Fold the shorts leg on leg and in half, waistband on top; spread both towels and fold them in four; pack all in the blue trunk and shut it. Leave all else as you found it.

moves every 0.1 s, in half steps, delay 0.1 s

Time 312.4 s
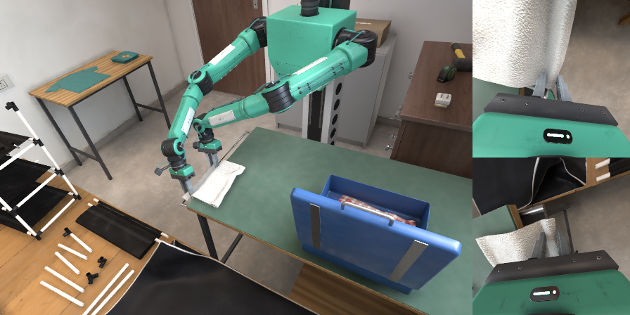C540 R424724459516593466424534555022e441646563 L447722500508596475416521550021e523631486

hold
R504496502500500500497 L503498500499500501497
hold
hold
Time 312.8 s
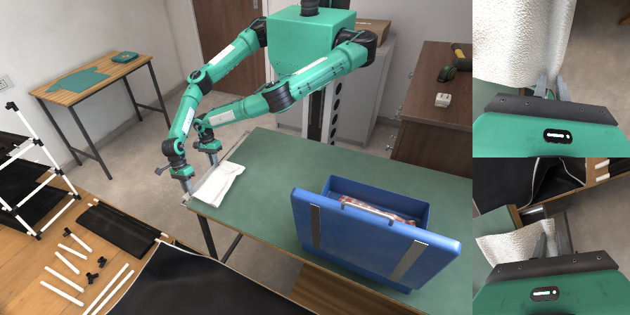C540 R424724459516593466424534555020e440646564 L447722500508596474416521550018e523631486

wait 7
R504494502 L503496500
R504490502 L501492501
R503488503 L503488503
R503484503 L501486504
R503482506 L501484504500500500500
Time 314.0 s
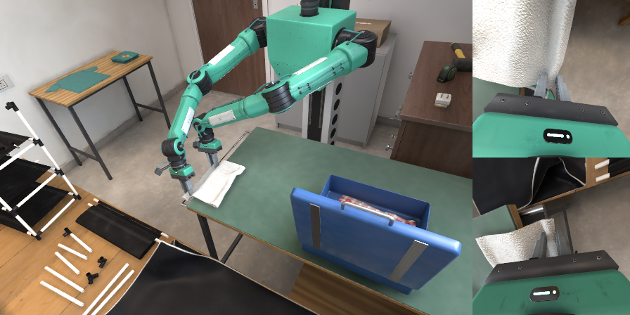C540 R424723459516593466423533555019e440646564 L447722501508596474416521550018e523631485

R503484506500500500497 L501484504500500500497
R500492506 L503488503
R500492503500500500497 L501492501500500500497e497494506
R501492504 L501492501
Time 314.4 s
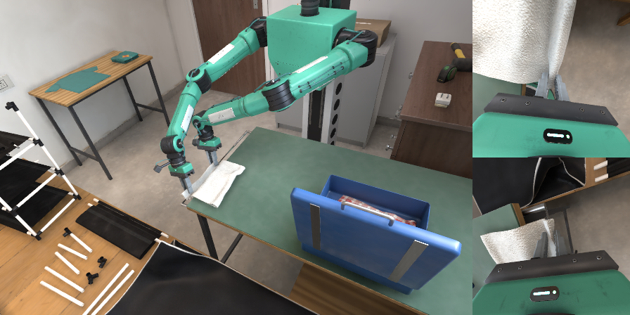C540 R424721460516593466423534555013e439645565 L447719501508596474416521550014e523629485

R501490504500500500497 L503490503500500500497
R501492504 L504490502
R501494501500500500497 L503494500
hold
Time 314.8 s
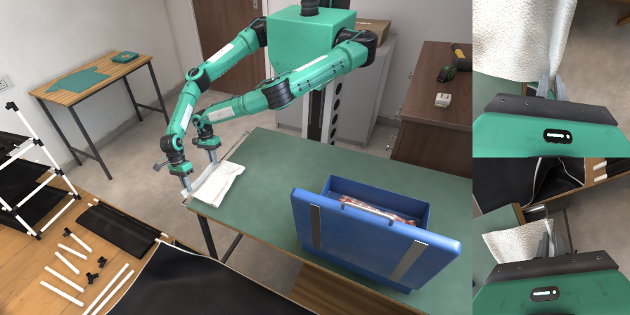C540 R423719460516593466424534555006e438644566 L447718502508596474416521550013e523627485

R503496500500500500497
hold
R504498502
hold
R503496503 L503496500500500500493
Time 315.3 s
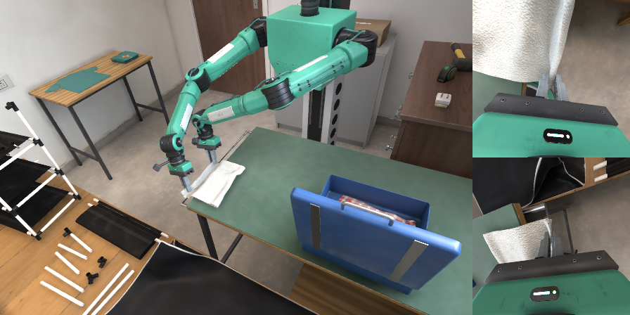C540 R423719460517593466424534555005e438644566 L447718502508596474416521550013e523627486

R501492504 L503492503500500500493
R501488504 L503488503500500500494
R501488504 L503488503500500500495
R501490501 L501490501501500501495
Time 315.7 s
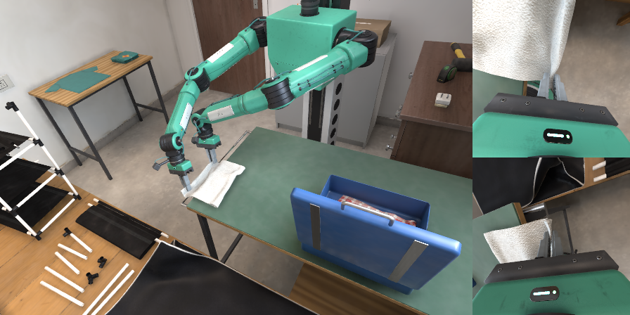C540 R423718461516593466424534555005e437644567 L447717502509596474416521550006e523627485

hold
L503498500500500500500
L503498500
hold
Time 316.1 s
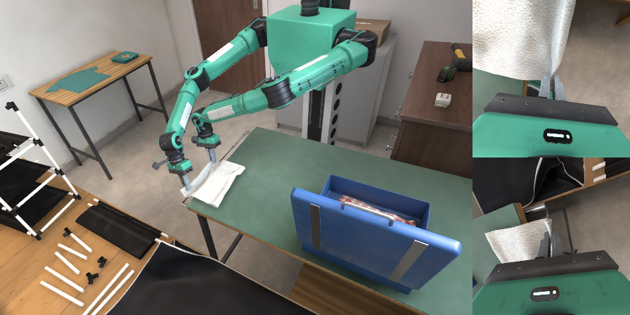C540 R423717461517593466424534555005e437643567 L447716502508596474416521550006e523626485

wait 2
R504490502 L504492499
R506484500501498501500 L507486499503502500500
R506476500504498504500 L509476498506502497500
R510470499505498506500 L511470498506500497500
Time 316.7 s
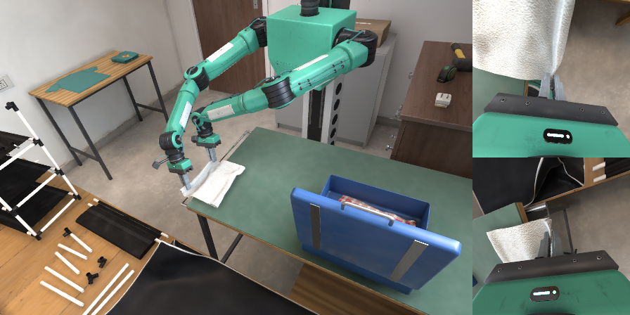C540 R423716461516593466423533555005e437642567 L447715502508596475416520551006e523625484

R511462498505498506500 L514464495507500496500
R511456498505496506500 L516458494509500498500
R514454498508496506500 L519456494510500496500
R516454497508498506500 L522458494510500496500e512478478
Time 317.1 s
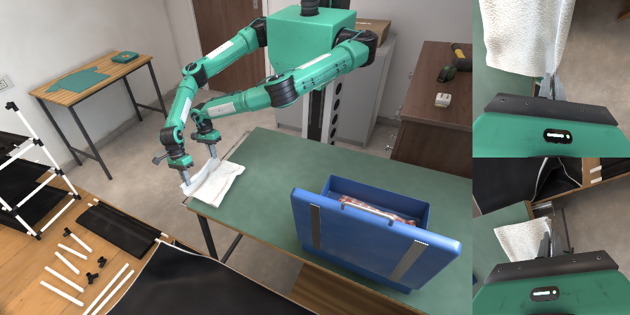C540 R425709460513595470421528554005e436637566 L449708501510597480417519552006e526622479

R516454497507498507500 L520456492510500496500
R516454497507496507500 L520456492509500498500
R516454497508498506500 L522456494507502496500
R516454497508500506500 L524458491507504496500
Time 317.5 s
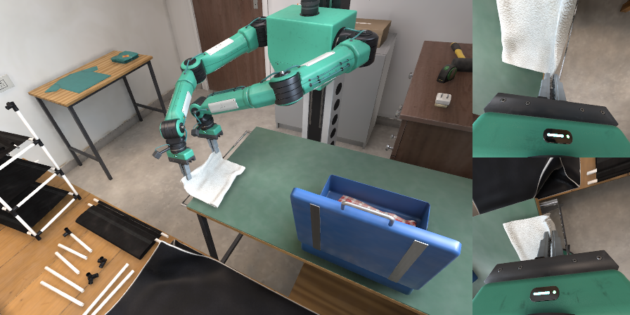C540 R428700459509597475419521554005e436631564 L453699499513598487417518553006e529616474

R516456499507506505500 L527458489507510499500
R513456502506514503500 L532456485504514502500
R511456503504516502500 L535456485503516503500e530472467
R513456502506516500500 L535456485503518503500e530468470
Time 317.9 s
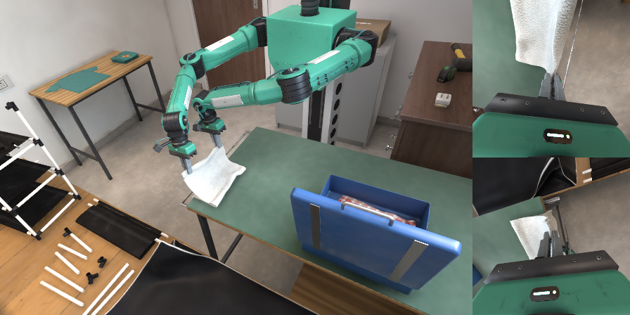C540 R430691459505598480421516559005e436625562 L458690497513599490421516559005e535611467

R514456501506518500500 L535458485504518502490
R514456501504518502500 L535458485504516502500
R515458502504516502500 L536458483504516502500
R518458502506516500500e508470488 L538458482503518503500
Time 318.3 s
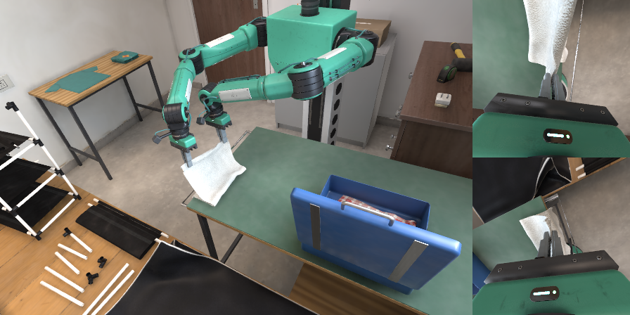C540 R432682459502598483429514569004e436619562 L465681493509599491429513569004e543605460

R521458502506516500500 L539458481503518503500
R521456502504516502500 L539458481503518500500
R521458502504518502500 L538460482503516500500
R520460504506518500500 L538460482504516502500
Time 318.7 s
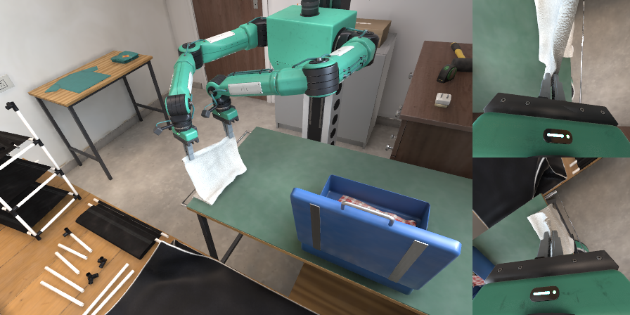C540 R436673459500599486437511577004e437613560 L473672489506599492438510578004e552600453

R520466504506514500500 L533466483503516503500e536482481
R518470502503512500500 L529470484501514501500
R514476504503510500500 L522478491501510499500
R510484502501506501500 L516484494501506499500
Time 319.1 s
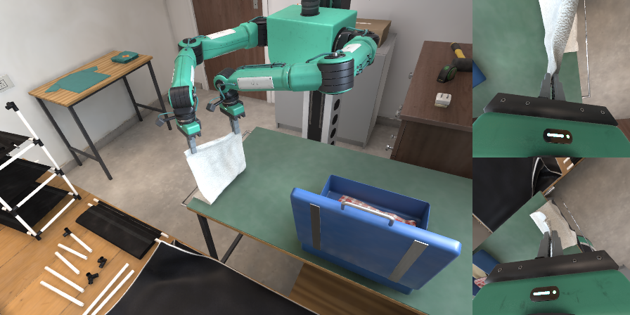C540 R440666460498599489446508584004e438608559 L480665485504600493447508584004e561595448

R506490500
hold
L503498503
hold
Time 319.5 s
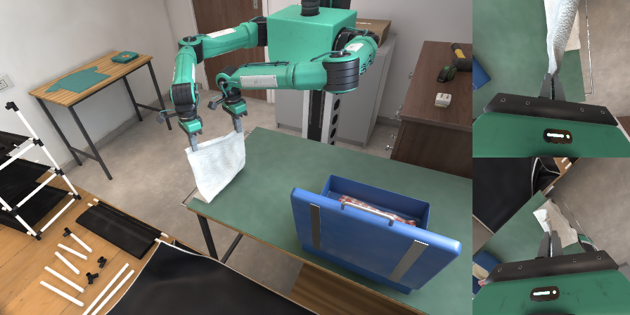C540 R441664460497599490448507585004e439606558 L482663484504600494449507586004e563595447

hold
hold
R500500503
R498500504
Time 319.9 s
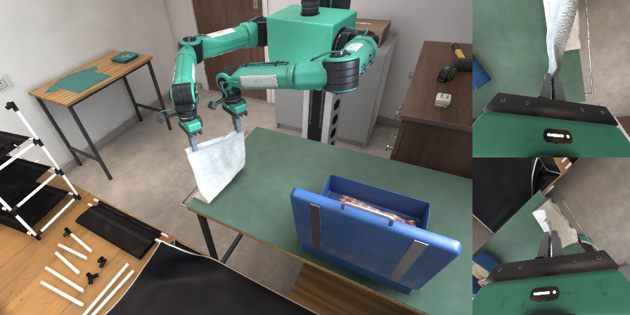C540 R441664460497599490448507585004e439606558 L482663484504600494449507586004e563595447

hold
hold
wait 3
R501494501 L501496504
R501488501e505496493 L501490504e500494500
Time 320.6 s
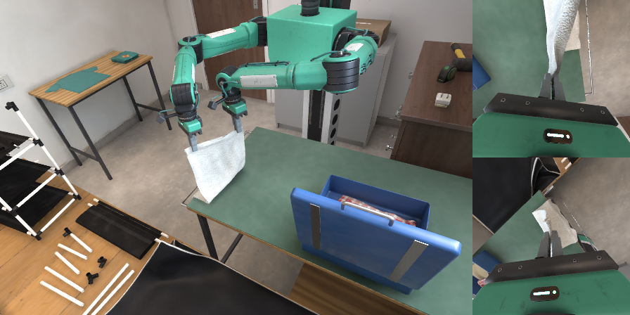C540 R441664460497599490448507585004e439607559 L482663484504600494449507586004e563595447

R501478501e505486493 L501478501e500482500
R501466501e505474493 L503468500e500472500
R501458501e505468493 L503460503e500468500
R501454501e505464493 L503454503e500466500
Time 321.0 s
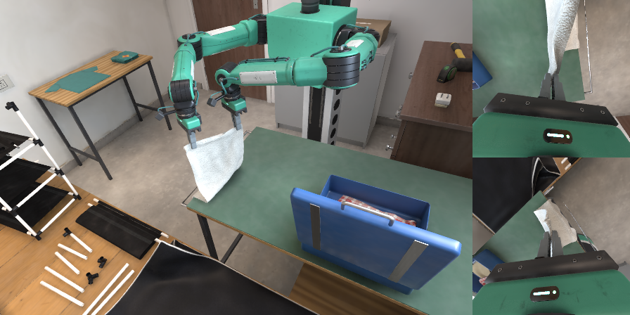C540 R441660460497599490448507585004e439603559 L482659484504600494449507586004e563591447

R501454501e505464493 L501452501500502500500e500464500
R501460501e505468493 L501460501e499466499
R501460501e505464493 L501460501e499464499
R500454503e505458493 L501454501e499460499
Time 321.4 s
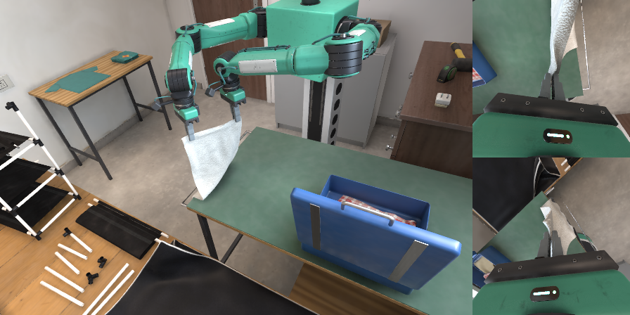C540 R441650460497599490448507585004e439595559 L482650484504600494449507586004e564582447

R500452503e503458494 L503452503e500458500
R503452503e505460493 L503454503e500458500
R503458503e505464493 L503458503e500462500
R501460501e505466493 L501460501e499466499
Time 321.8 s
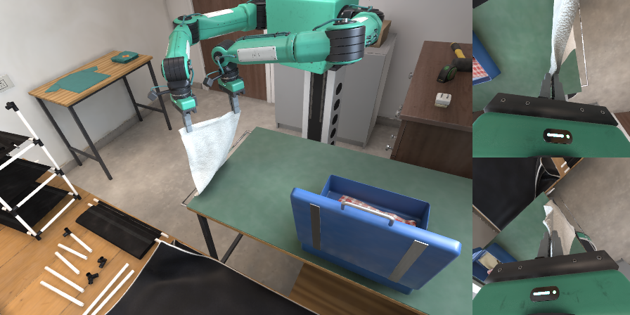C540 R441641460497599490448507585004e439585559 L482640484504600494449507586004e564573447

R501458501e505464493 L501458501e499464499
R501454501e505460493 L501456501e499460499
R501450501e505456493 L503450503e500456500
R501452501e505458493 L503452503e500458500
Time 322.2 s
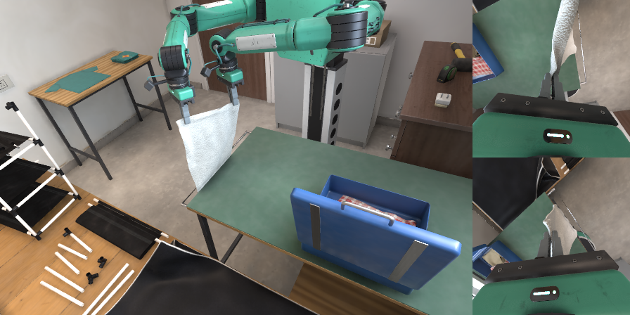C540 R441632460497599490448507585004e439576559 L482631484504600494449507586004e564564447

R501454501e505460493 L503454503e500460500
R501458501e505464493 L501460501e499464499
R501456501e505460493 L501456501e500460500
R501458501e505462493 L503458503e500462500
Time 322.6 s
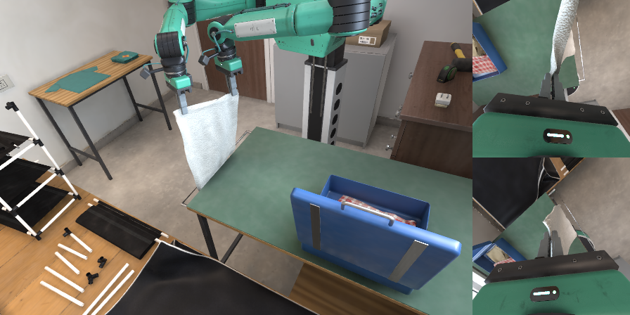C540 R441622460497599490448507585004e439566559 L482622484504600494449507586004e564554447

R503458503e505464493 L503458503e500464500
R503462503e505468493 L503462503e499468499
R500462503e505466493 L501462501e499466499
R500466503e505466493 L501466501e497466500
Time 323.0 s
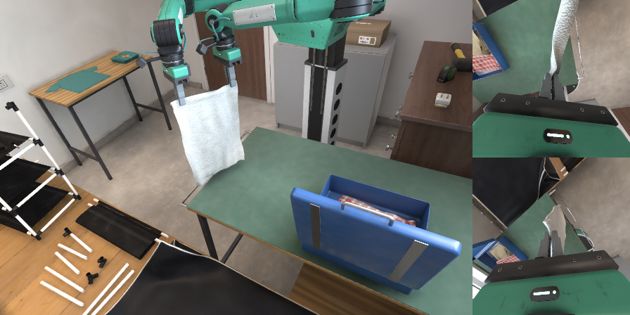C540 R441614460497599490448507585004e439558559 L482613484504600494449507586004e564546447

R501474501e505476493 L503476503e497474500
R501484501e505492493 L503486503
Re504500496
hold
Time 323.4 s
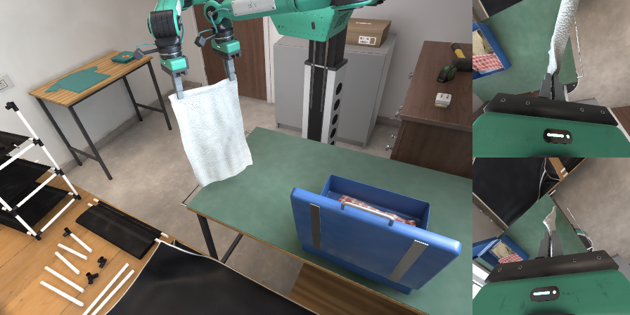C540 R441609460497599490448507585004e438552559 L482608484504600494449507586004e563540447

hold
hold
R503496503
hold
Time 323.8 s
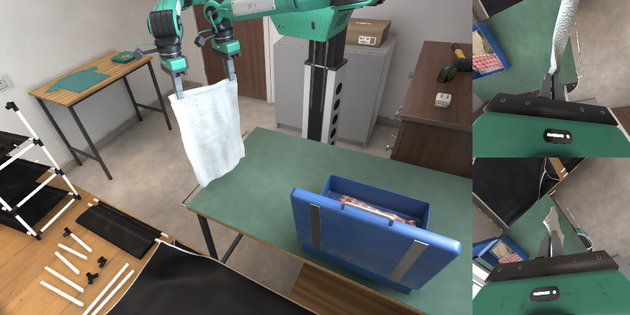C540 R441609460497599490448507585004e438552559 L482608484504600494449507586004e563540447

hold
hold
hold
hold
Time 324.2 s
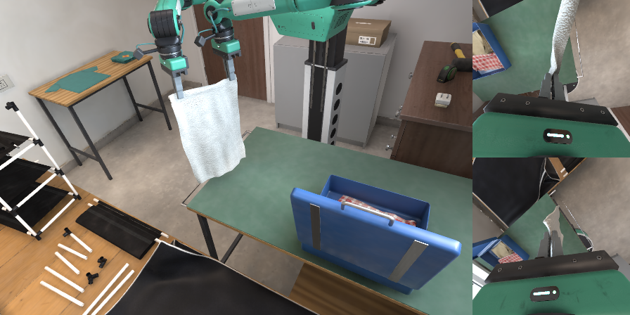C540 R441609460497599490448507585004e438552559 L482608484504600494449507586004e563540447

hold
hold
hold
hold
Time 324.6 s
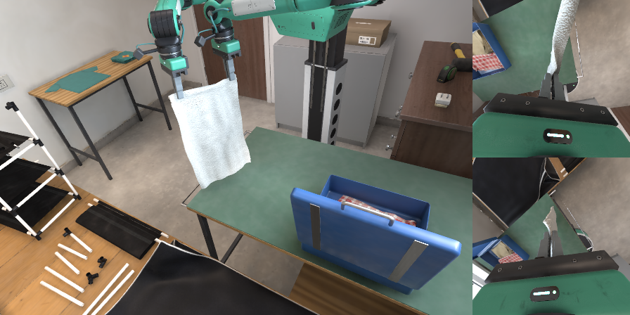C540 R441609460497599490448507585004e438552559 L482608484504600494449507586004e563540447

hold
hold
hold
hold
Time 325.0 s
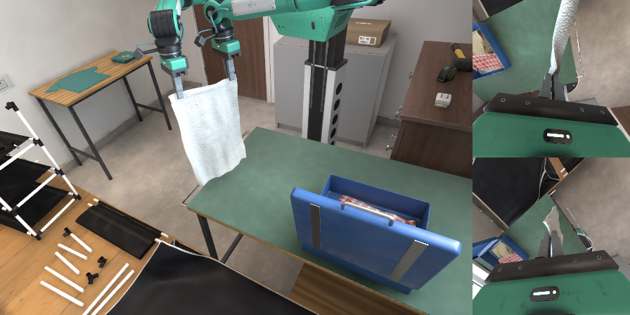C540 R441609460497599490448507585004e438552559 L482608484504600494449507586004e563540447

hold
hold
hold
hold
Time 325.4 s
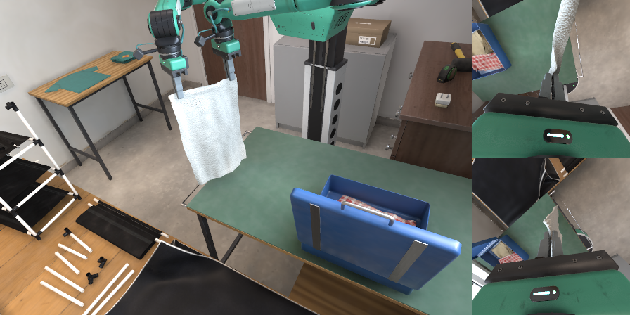C540 R441609460497599490448507585004e438552559 L482608484504600494449507586004e563540447

hold
hold
hold
hold
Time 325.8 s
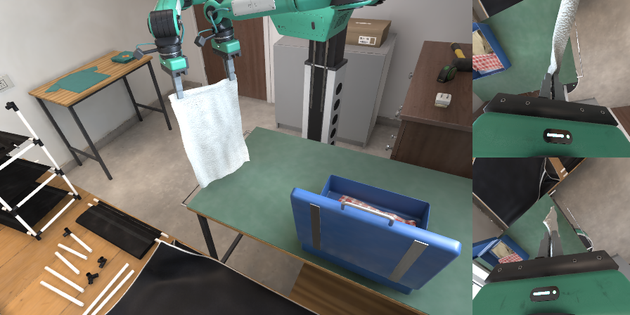C540 R441609460497599490448507585004e438552559 L482608484504600494449507586004e563540447

hold
hold
hold
hold
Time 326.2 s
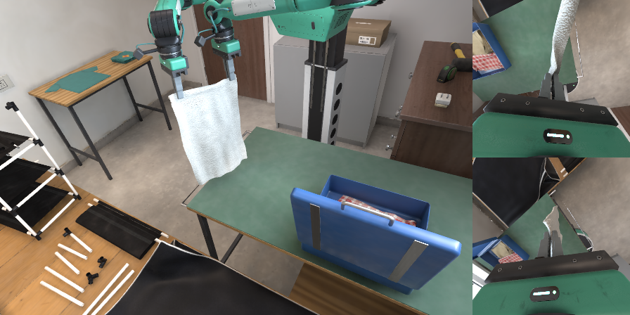C540 R441609460497599490448507585004e438552559 L482608484504600494449507586004e563540447

hold
hold
hold
hold
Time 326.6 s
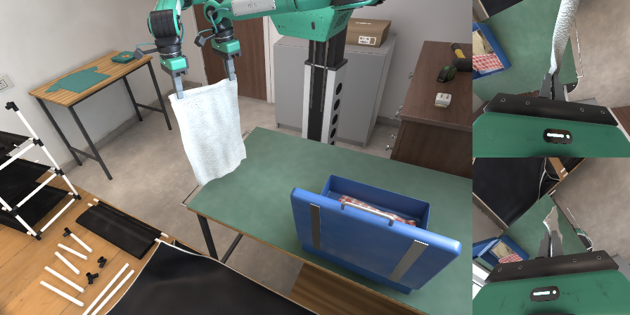C540 R441609460497599490448507585004e438552559 L482608484504600494449507586004e563540447

hold
hold
hold
hold
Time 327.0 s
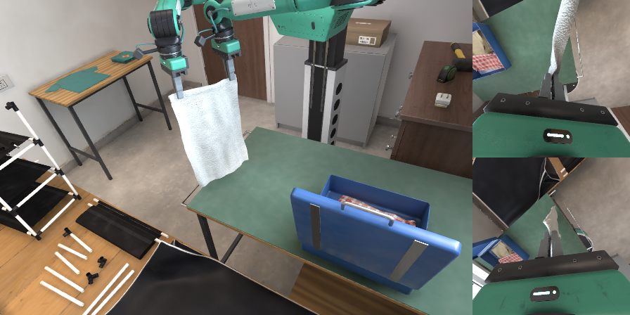C540 R441609460497599490448507585004e438552559 L482608484504600494449507586004e563540447

hold
hold
hold
hold
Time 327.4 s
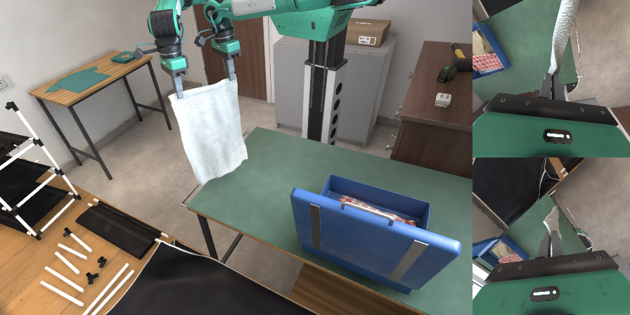C540 R441609460497599490448507585004e438552559 L482608484504600494449507586004e563540447

hold
hold
hold
hold
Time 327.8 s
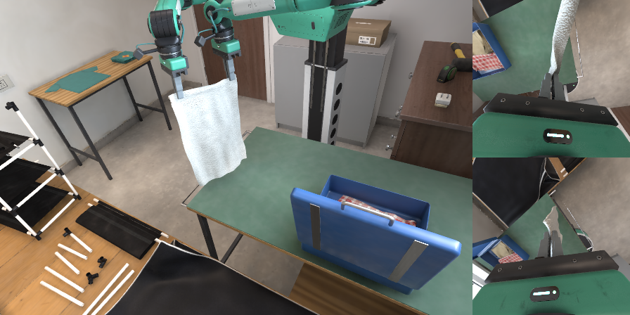C540 R441609460497599490448507585004e438552559 L482608484504600494449507586004e563540447

hold
hold
hold
hold
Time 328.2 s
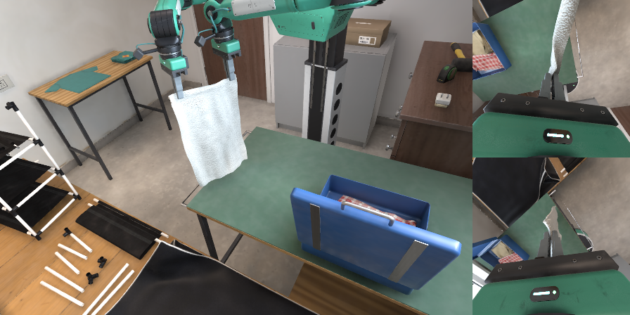C540 R441609460497599490448507585004e438552559 L482608484504600494449507586004e563540447

hold
hold
hold
hold
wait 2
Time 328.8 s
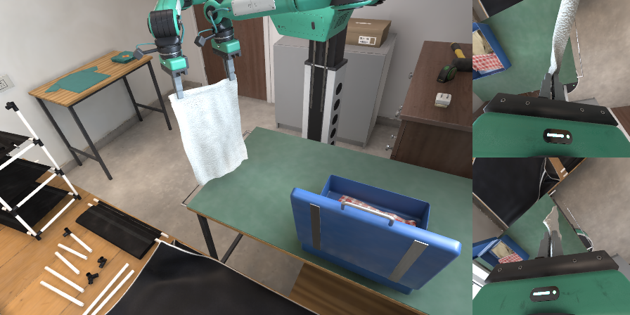C540 R441609460497599490448507585004e438552559 L482608484504600494449507586004e563540447

hold
hold
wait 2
B500500501
B501502510
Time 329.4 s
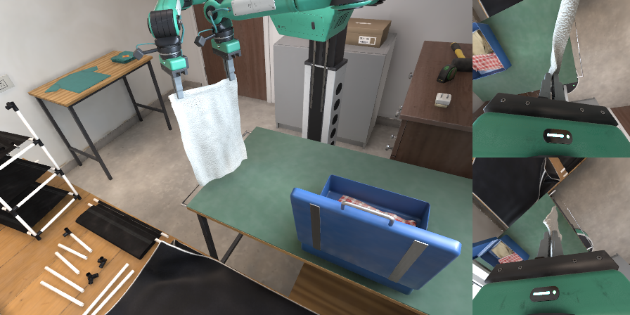C540 R441609460497599490448507585004e438552559 L482608484504600494449507586004e563540447

B503505528
B505508544
L510500493501500501500 B506510554
L509500495 B506510554
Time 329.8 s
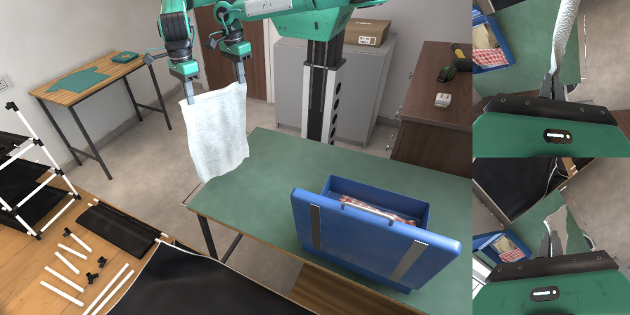C540 R454609446499599490441507580004e442552546 L492608473505600494442508581004e575540445

B505508548
R498496507500500500500 B504505531
hold
hold
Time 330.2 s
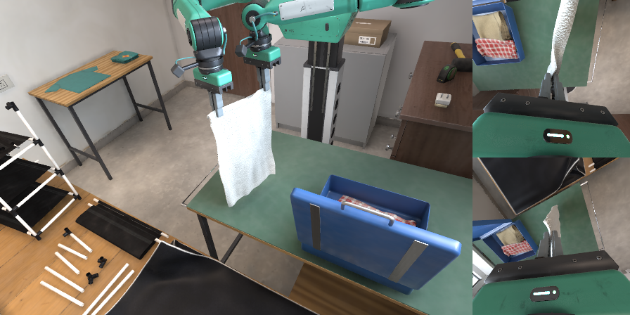C540 R474609427499600491432506573004e450552525 L509608460504600495432506573004e595540442

hold
hold
hold
hold
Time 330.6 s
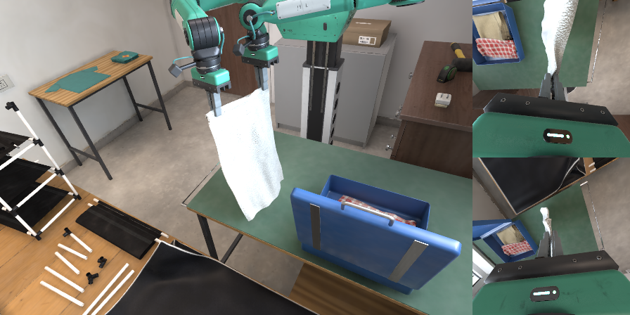C540 R473609429500600490432507573004e450552524 L508608461505600495433507573004e596540442

hold
hold
hold
hold
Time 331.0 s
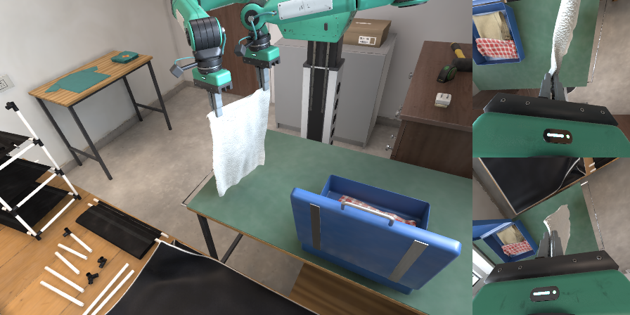C540 R473609428499600490432507573004e450552524 L508608460505600495432507573004e596540442

hold
hold
hold
hold
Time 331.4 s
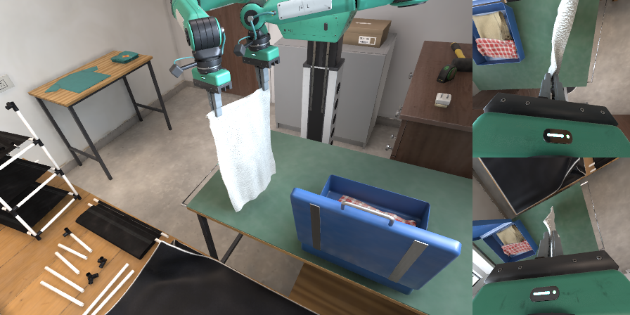C540 R473609428499600490432507573004e450552524 L508608460505600495433507573004e596540442

hold
hold
hold
hold
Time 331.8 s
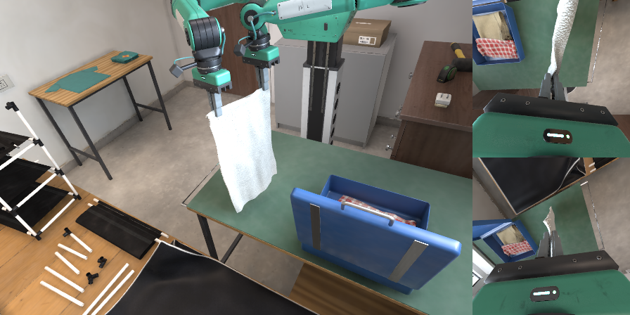C540 R473609428499600490432507573004e450552524 L508608460505600495433507573004e596540442

hold
hold
hold
hold
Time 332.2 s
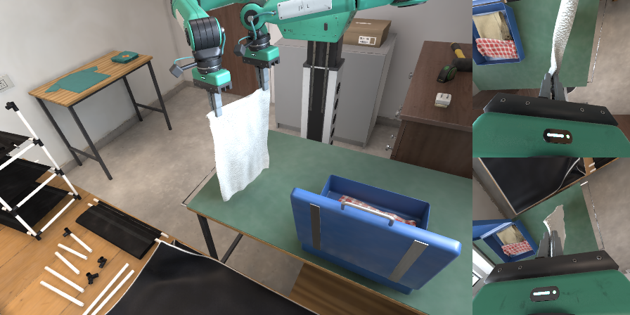C540 R473609428499600490432507573004e450552524 L508608460505600495433507573004e596540442

hold
hold
hold
hold
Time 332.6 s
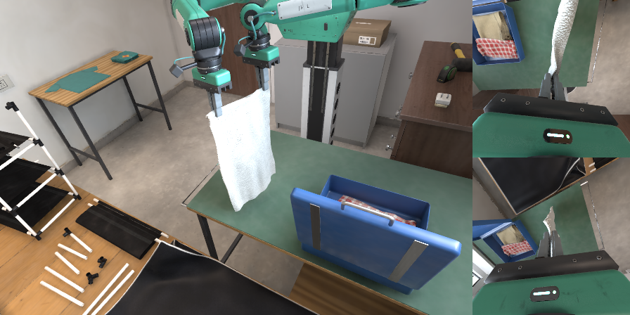C540 R473609428499600490432507573004e450552524 L508608460505600495432507573004e596540442

hold
hold
hold
hold
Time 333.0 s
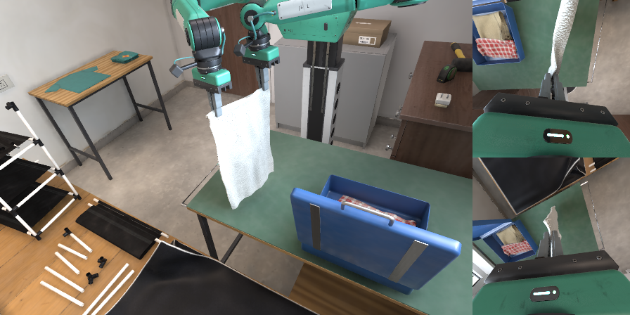C540 R473609428499600490432507573004e450552524 L508608460505600495432507573004e596540442

hold
hold
hold
hold
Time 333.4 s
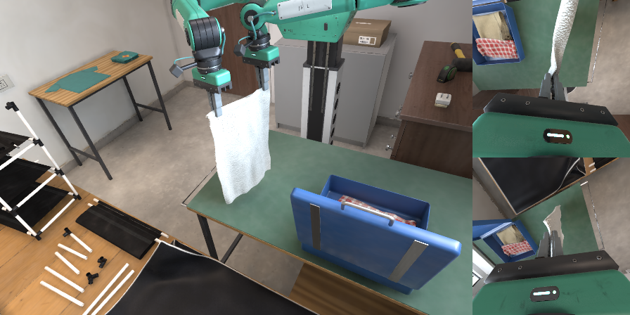C540 R473609428499600490432507573004e450552524 L508608460505600495432507573004e596540442

hold
hold
hold
hold
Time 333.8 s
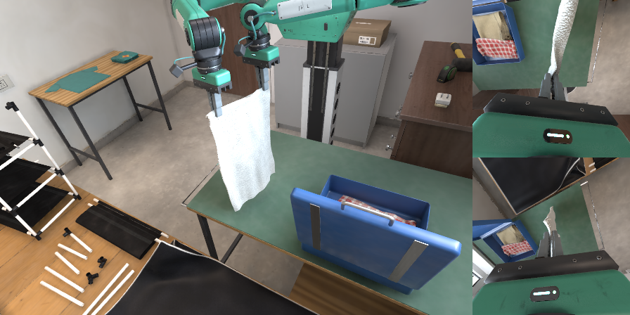C540 R473609428499600490432507573004e450552524 L508608460505600495432507573004e596540442

hold
hold
hold
hold
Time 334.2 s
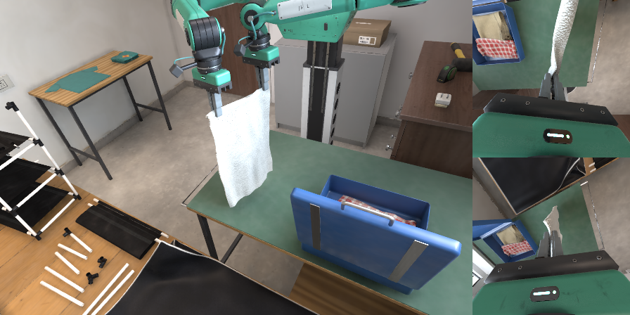C540 R473609428499600490432507573004e450552524 L508608460505600495432507573004e596540442

hold
hold
hold
hold
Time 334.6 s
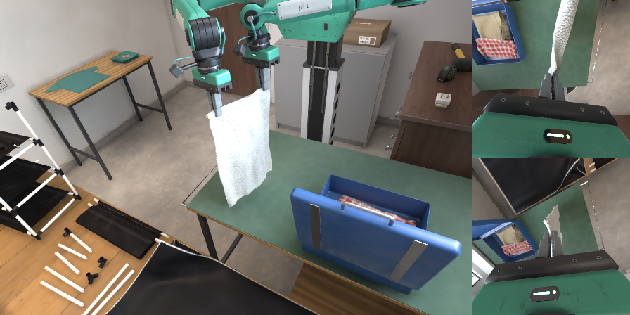C540 R473609428499600490432507573004e450552524 L508608460505600495432507573004e596540442

hold
hold
R498498504500504500500 L503498500500504500500
R495496507501508499500 L503498497500508500500
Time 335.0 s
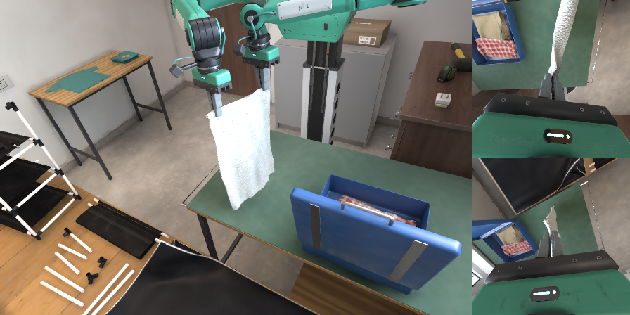C540 R473609428499600490432507573004e450552524 L508608460505600495433507574004e596540442

R491494511503510500500 L504498496501512499500
R488492514503514500500 L505498493503514500500
R485492516503520500500 L506498489501518501500
R484492518501524499500 L506498486501524501500
